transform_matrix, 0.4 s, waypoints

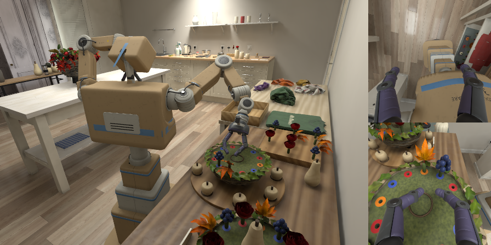R -108 -527 146, -73 18 -66, 24 97 0, 23, tips 0 -20 146, 0 19 147. L 252 130 315, 0 0 -100, 0 -100 0, 126, tips 0 75 146, 0 -74 147. Base. Camera -900 -555 648, 87 27 -42, 27 -96 -4
right matrix: -0.637 0.240 -0.733 -0.108 0.157 0.971 0.181 -0.527 0.755 0.000 -0.656 0.146; gripper: 0.023; thumb: 0.000 -0.020 0.146; index: 0.000 0.019 0.147
left matrix: 1.000 0.001 -0.002 0.252 0.001 -1.000 0.001 0.130 -0.002 -0.001 -1.000 0.315; gripper: 0.126; thumb: 0.000 0.075 0.146; index: 0.000 -0.074 0.147
base: 0.000 0.000 0.000

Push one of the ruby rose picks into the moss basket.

right matrix: -0.675 -0.122 -0.728 -0.057 -0.082 0.993 -0.091 -0.584 0.733 -0.002 -0.680 0.145; thumb: 0.000 -0.021 0.147; index: 0.000 0.020 0.147
left matrix: 1.000 0.001 -0.002 0.252 0.001 -1.000 0.000 0.130 -0.002 0.000 -1.000 0.314
